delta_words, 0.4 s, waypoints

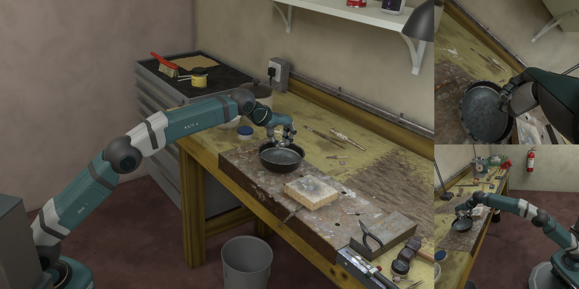R 211 628 1133, 20 97 12, 89 -23 39, 13, tips 15 32 124, 24 59 126, 6 60 125. Camera 1627, 0 49 87, 100 -1 0

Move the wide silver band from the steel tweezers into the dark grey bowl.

R right 1 down 10 away 6 tipnear 2 ccw 2 tipleft 1 close 13t503520493i497488496m500492497
